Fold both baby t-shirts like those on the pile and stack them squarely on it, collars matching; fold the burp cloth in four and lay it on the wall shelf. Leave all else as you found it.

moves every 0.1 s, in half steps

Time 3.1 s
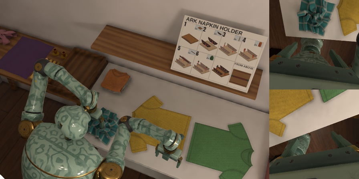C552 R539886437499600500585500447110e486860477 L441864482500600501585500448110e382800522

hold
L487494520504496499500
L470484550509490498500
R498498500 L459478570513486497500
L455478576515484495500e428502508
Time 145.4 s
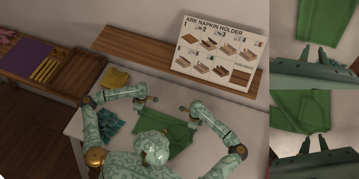C552 R577893489501600503538497593030e620850431 L505893520501600503462504408030e434851503

hold
hold
R486498489 L496498491
R471498475 L492498482
R456500459 L488500472502500499500
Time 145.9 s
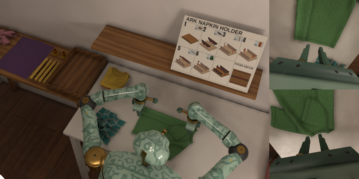C552 R573893486501600503538497593030e620850431 L504893518502600504462504408030e433850502

R445502448502500500500e500494498 L485502468
R440504442e498494501 L484506465502500500500
R440506442500500500500e492492506 L484508463502500500504
R442508443e489490510 L483510461502500499500
R442510443500500500500e485486513 L483514461502500499497
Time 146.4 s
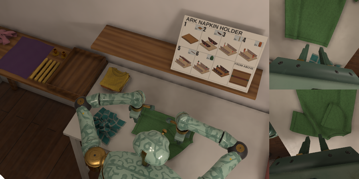C552 R557895470502600504538495592030e619847432 L499896508503600507462507408034e427851501

R442514441502500499500e481494518 L482520463502500499500
R444520443e478498522 L485524461502500499500
R450536449 L486534466
R459548455500500500500 L487544470502500500500
R471548468502500500500 L491540477
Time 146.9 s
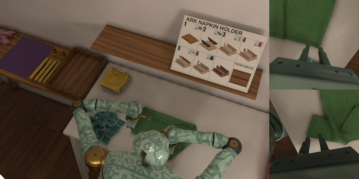C552 R544905457503600506538493592030e614848438 L496905499503600509462510408031e422855499

R482536479 L495530485502500499500
R492518490 L498516491
R497506495 L499504496500500500500
hold
hold
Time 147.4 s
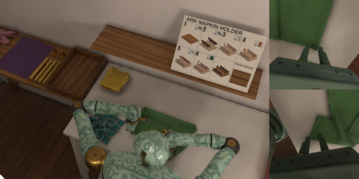C552 R542909455503600507538493592030e612851439 L495908497504599510462511408031e421858499

R502510499 L498510500
R503520495 L498522500
R503520495 L500522500
R505514497 L500516500
R503510497 L500510500
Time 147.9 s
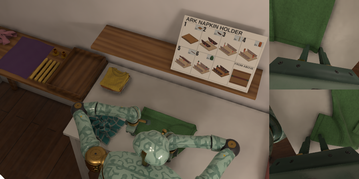C552 R543913454502600507538493592029e613854439 L495913498504599510462510408031e421860499

R502506499 L500506500
R502506500
R502506500498500500495 L500504502500500500495
R503506503 L501504504
R503506505500500498494 L502504507500500498492
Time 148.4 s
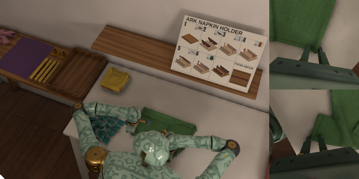C552 R543913455502600506538494592019e614855439 L495913498504600509462510408022e421861499

R503506505
R503506505500500500495 L503504505500500500492
R505506505 L502504507
R505506505500500498495 L503502505500500498495
R503506505 L503502505
